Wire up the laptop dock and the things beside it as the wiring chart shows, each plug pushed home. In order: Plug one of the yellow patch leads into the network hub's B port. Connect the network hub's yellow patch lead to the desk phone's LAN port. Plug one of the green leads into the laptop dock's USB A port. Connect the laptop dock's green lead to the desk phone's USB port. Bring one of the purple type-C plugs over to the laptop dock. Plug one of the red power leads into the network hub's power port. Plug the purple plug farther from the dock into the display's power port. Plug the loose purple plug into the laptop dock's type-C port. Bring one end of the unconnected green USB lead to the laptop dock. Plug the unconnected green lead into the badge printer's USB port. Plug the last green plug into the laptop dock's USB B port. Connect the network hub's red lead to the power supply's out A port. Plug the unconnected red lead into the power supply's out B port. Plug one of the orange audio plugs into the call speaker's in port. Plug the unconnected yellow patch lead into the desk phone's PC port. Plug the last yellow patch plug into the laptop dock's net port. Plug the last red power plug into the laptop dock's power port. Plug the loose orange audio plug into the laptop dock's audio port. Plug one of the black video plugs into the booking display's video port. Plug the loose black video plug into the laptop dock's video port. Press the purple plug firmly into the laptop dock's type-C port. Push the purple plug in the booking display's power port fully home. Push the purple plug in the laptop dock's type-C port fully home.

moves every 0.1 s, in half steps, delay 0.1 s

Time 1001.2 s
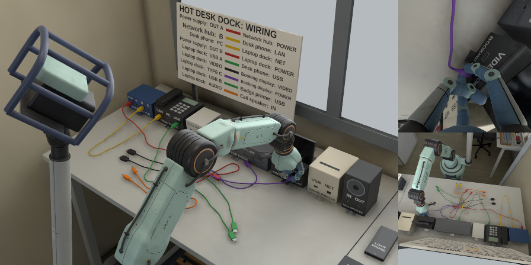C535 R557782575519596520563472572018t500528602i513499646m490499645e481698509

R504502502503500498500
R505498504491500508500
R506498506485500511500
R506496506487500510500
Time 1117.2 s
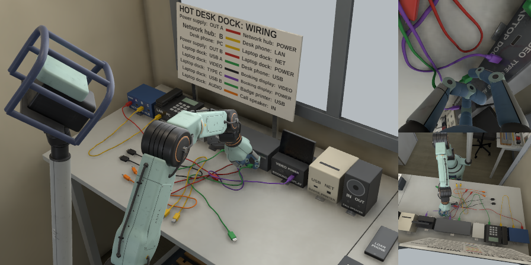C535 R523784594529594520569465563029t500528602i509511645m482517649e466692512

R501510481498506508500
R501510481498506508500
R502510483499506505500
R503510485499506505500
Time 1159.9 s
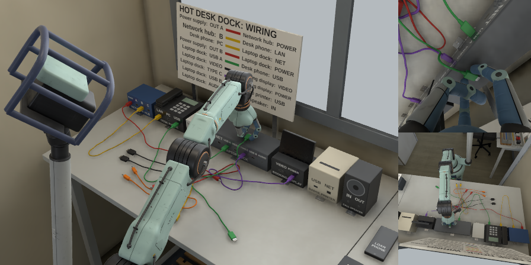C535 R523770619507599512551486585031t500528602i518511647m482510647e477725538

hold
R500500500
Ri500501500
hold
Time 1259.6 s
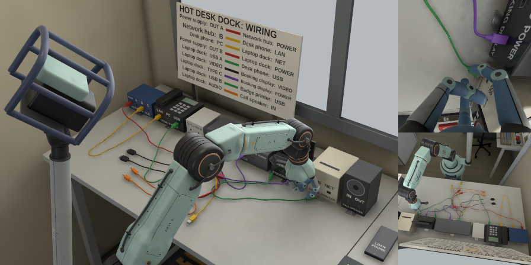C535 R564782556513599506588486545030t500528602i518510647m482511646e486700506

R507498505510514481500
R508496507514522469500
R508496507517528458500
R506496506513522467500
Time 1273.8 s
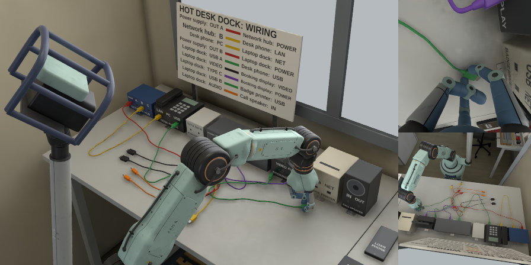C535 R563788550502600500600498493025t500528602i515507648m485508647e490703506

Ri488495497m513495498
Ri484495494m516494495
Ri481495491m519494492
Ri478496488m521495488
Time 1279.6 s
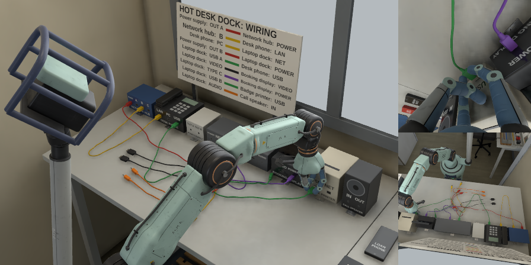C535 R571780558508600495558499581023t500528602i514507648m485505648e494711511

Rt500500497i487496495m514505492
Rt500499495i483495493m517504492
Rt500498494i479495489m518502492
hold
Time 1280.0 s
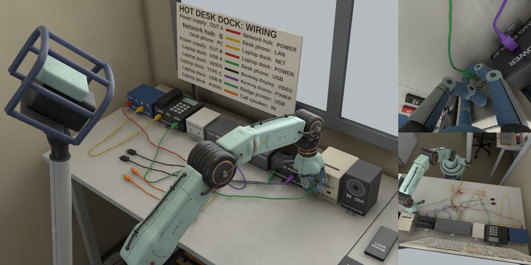C535 R571780558509600496559499581023t500528598i515505649m488509646e494711511

hold
Rt500502507i496503499m499493503
Rt500502506i494505498m499488502
Ri492507498m500484501
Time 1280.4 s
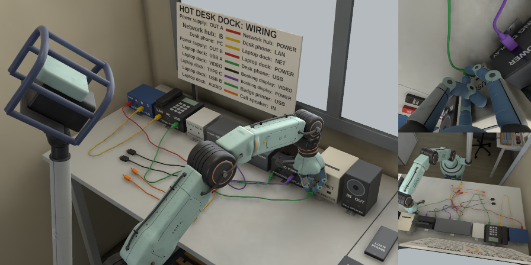C535 R571780558509600496559498581020t500528600i511505647m488507648e494711511

Ri493505498
Rt500499496i498501499m504499498
Rt500498494i503496501m502507499
Rt500497495i505495502m500509500
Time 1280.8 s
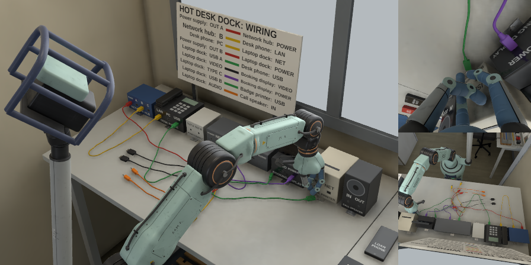C535 R571780558509600496558498581016t500528600i505510645m491497647e494711511

Rt500499500i504497501m498507500
Rt500501502
Rt500502503m499502500
Rt500502502
Rt500501502
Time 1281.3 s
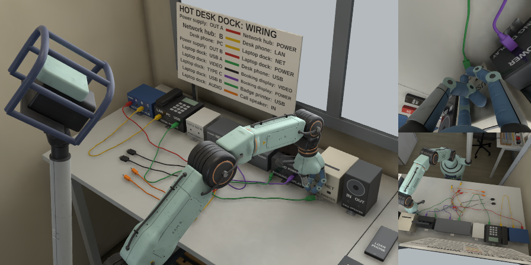C535 R571780558508600495558499581017t500527599i510506646m490505646e494711511

R495498496
R491498489t500499498
R485498486t500500501
R481496488t500501503
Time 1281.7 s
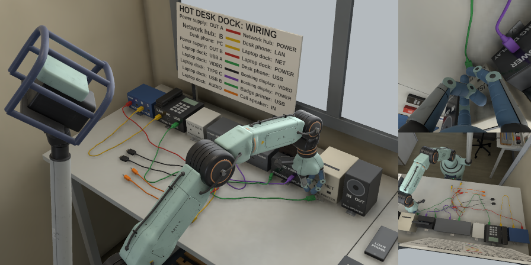C535 R569780556509600496558499581017t500527599i510506646m490505646e493709511

R486498492t500501503
hold
hold
hold
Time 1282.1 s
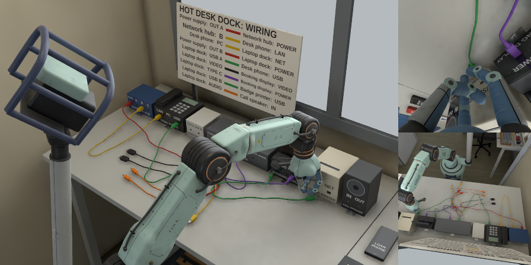C535 R567780555509600496558499581018t500528602i510506646m490505646e491706509

Ri509504500m492505500
hold
hold
hold
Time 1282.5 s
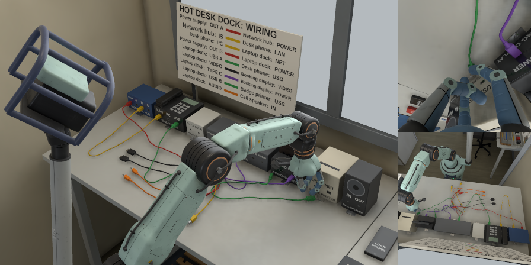C535 R567780555508600495558499581028t500529602i516509646m484509646e491706509

hold
hold
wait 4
R501498502503508498500
R502496503508516498500
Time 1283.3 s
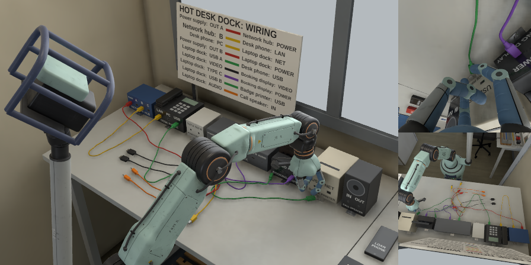C535 R567780555508600495558499581031t500529602i518510646m482510647e491706509

R501496506514530496500
R501496506519542493500
R501494506520542491500
R501494506518538492500
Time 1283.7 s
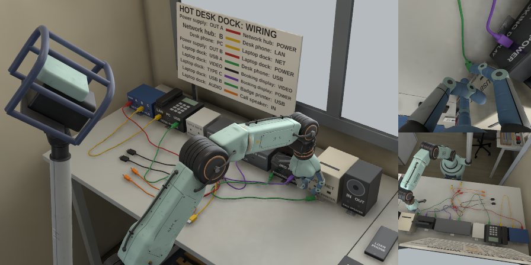C535 R567779556512599503574489566031t500528602i519510646m482510647e489703507

R500496507512526493500
R500496504507514496500
R499498503503506498500
hold
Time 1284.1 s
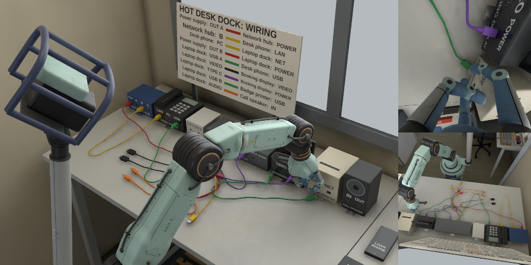C535 R568778558518598509585480548031t500529602i519510646m482510647e486699505

hold
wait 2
R500504500501502497500
R500508500502506496500
R500510500502506496500
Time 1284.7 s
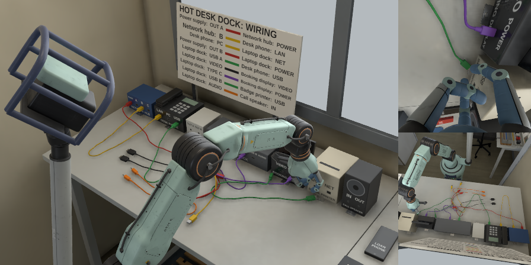C535 R568778558519598510586478546031t500529602i519510646m482510647e485698505

R500510500501506495500
R498510501503506494500
R497510499503506494500
R500510500502506496500
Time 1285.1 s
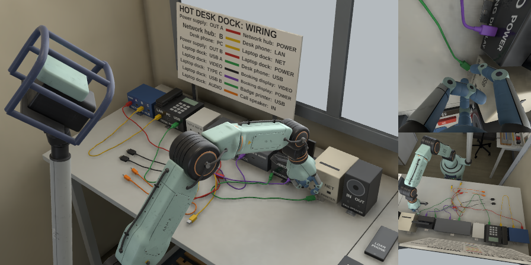C535 R568780558524597511587474542031t500528602i519510646m482510647e484697504

R500510500502506496500
R500510500501506495500
R500510500503506494500
R500510500503506494500
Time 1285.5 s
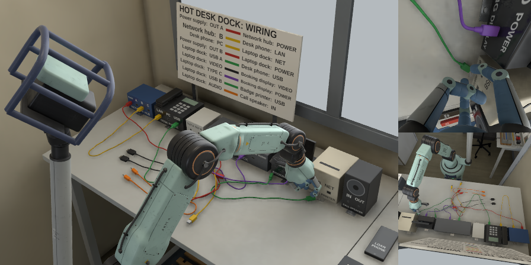C535 R568783558528595511588470537031t500529602i519510646m482510647e482696504

R498510501501506495500
R498510501502506496500
R500510500502506496500
R500510500501506495500
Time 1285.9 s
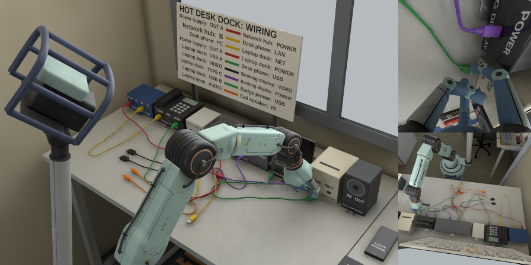C535 R568785558532594511588466532031t500529602i519510646m482510647e481696504

R498510501501504495500
R498510501502502496500
R499510498
R502510499
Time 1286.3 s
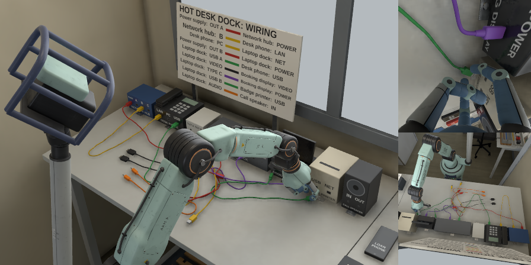C535 R568787558536593512588463529031t500529602i519510646m482510647e481695504

R502512499
R500512500
R500510500
R500510500
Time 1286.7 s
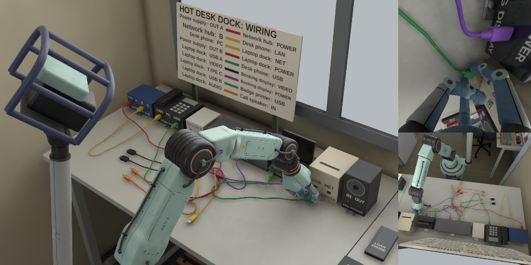C535 R568790558536593512588462529031t500529602i519510646m482510647e481696505

R500500500
Ri499500501
Rm499500501
hold
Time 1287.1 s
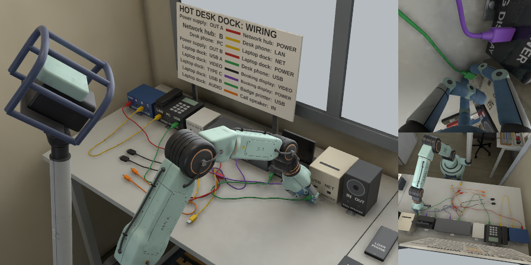C535 R568790558536593512588462529031t500528602i519511647m482511646e481696505

hold
Ri499500499m501500499
hold
R500500500
R500498500i501500500
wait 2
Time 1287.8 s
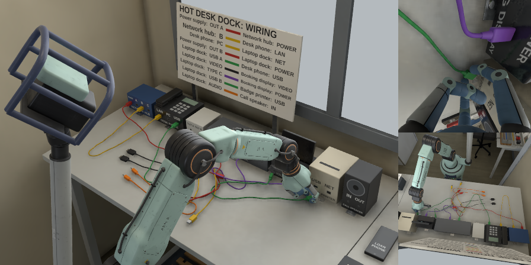C535 R568790558536593512588462529030t500528602i517510646m482511646e481696505

hold
Ri495497500m505497500
Ri492495500m507495500
Ri493496500
Ri491495499m508495500
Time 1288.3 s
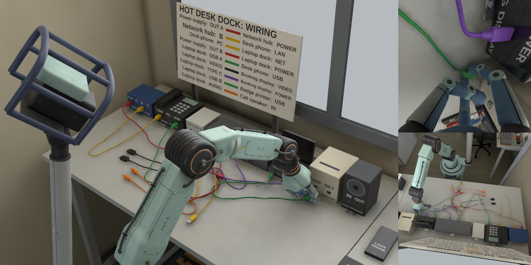C535 R568789558536593512588462529026t500529602i515508647m485508647e481696505

Ri487494497m512494498
Ri484492495m516493496
Ri480492492m519493493
Ri478492488m522493489
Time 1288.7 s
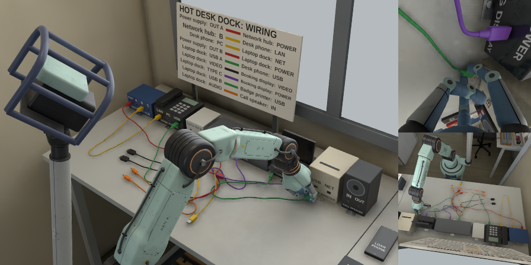C535 R568789558536592512588462529023t500529602i514506650m486506650e481695505

Ri478496488m521495488
hold
hold
hold
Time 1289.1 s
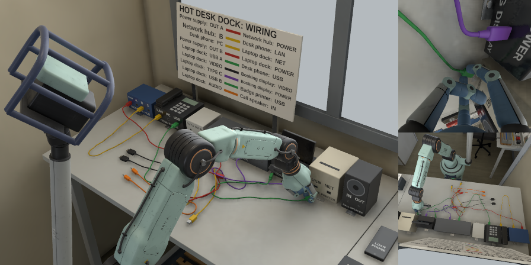C535 R568789558536592512588462529022t500528602i514504648m486505649e481696505

R497502495499502503500
R492500491499504503500
R490496487498506501500
R491494484
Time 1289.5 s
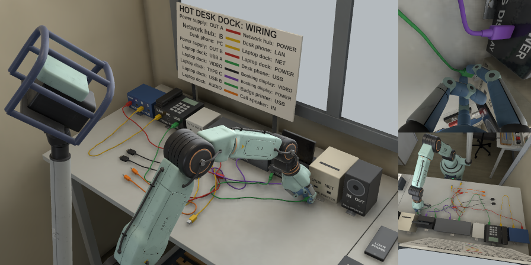C535 R567789557535593511589463527022t500529602i513504648m486505649e481695504

R490496483500504500500
R490498483
R490500483
R490502483
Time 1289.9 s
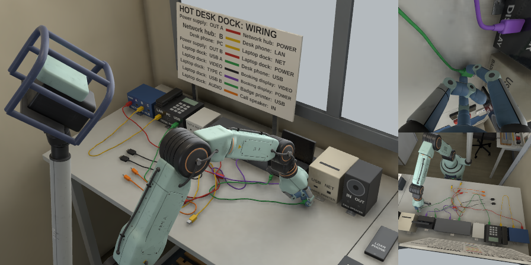C535 R565788553536593510589463525022t500528602i513504648m486505649e478693502

R491504484
R493504488
R496502493
hold
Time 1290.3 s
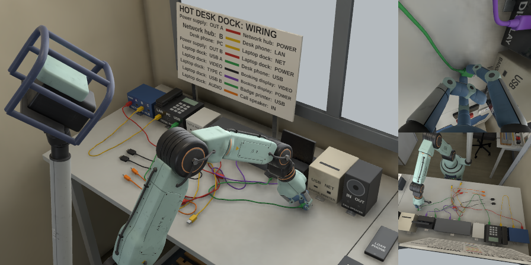C535 R563789550536593510589463525022t500529602i513504648m486505649e477691501

hold
hold
Ri506504500m496502500
Ri510506500m493504500
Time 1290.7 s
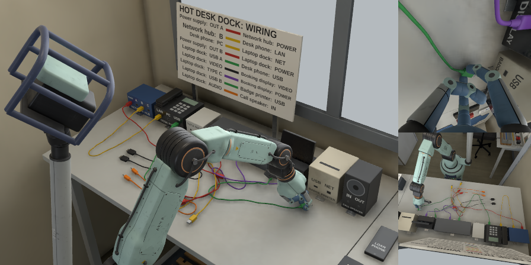C535 R563789550536593510589463525022t500528602i513504648m486505649e476691500

Ri513507499m491505500
Ri508505500m494504500
Ri499501499m500502499
Ri495500500m503500499
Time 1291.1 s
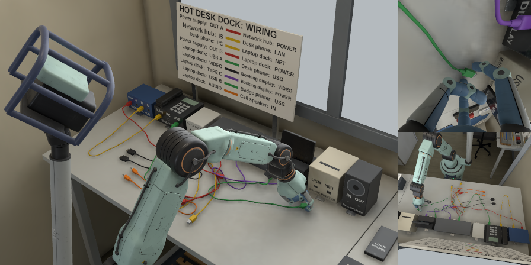C535 R563789550536593510589463525037t500529602i525511648m478510648e477691500

Ri494499499
Rm502500499
hold
Ri499500500
hold
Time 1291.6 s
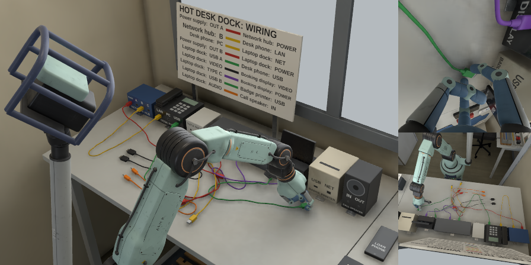C535 R563789550536593510589463525031t500529602i519510647m482510647e477691500

hold
R503486501499502503500
R504474500498502508500
R509474499494500525500
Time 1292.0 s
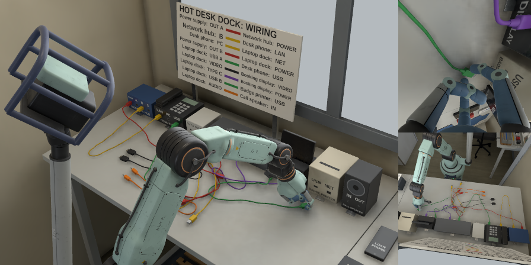C535 R563788550535593509590464525030t500529602i518510647m482510647e477691500

R513480502490500538500
R511486503491500533500
R505490501493500520500
R503494501497500511500
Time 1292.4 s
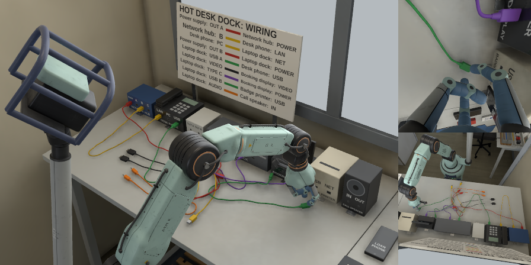C535 R564783550514599504595485526030t500528602i518510647m482510647e484697503

hold
hold
hold
R498502501
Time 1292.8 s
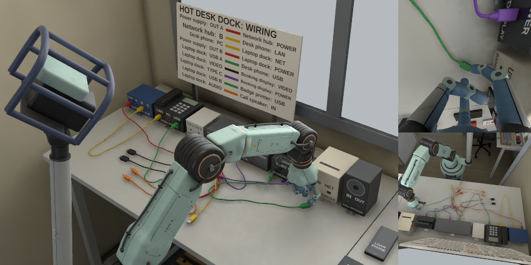C535 R565782550510599503596490526030t500529602i518510647m482510647e487699504

R497506502500502500500
R494508501500506500500
R494510501499506498500
R494510501499504498500
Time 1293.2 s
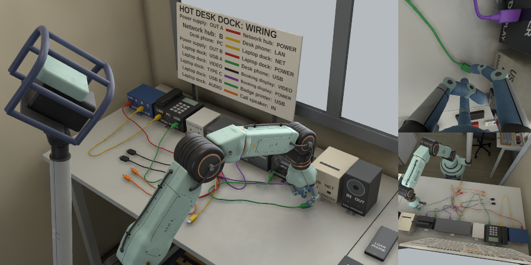C535 R564783550510599503597490523030t500528602i518510647m482510647e486699504

R494510501500504500500
R496508500500506500500
R496508500500506500500
R497510502
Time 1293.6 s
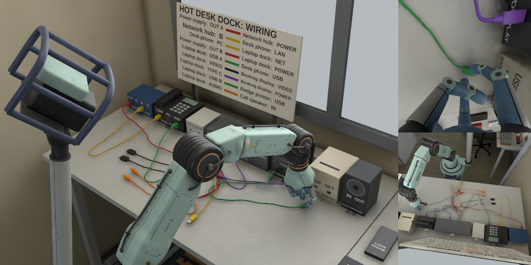C535 R563786550510599502597490520030t500529602i518510647m482510647e486699505

R498510501
R500510500
R499510498
R500512500
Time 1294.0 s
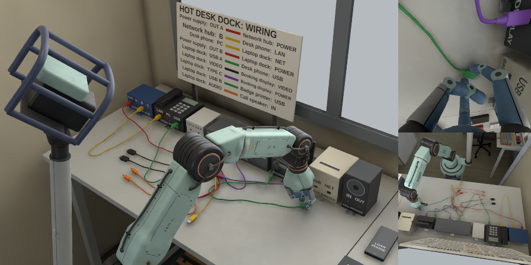C535 R562788551510599502598490519030t500529602i518510647m482510647e486699505

R500512500
R500512500
R500500500i500501500m500501500
hold
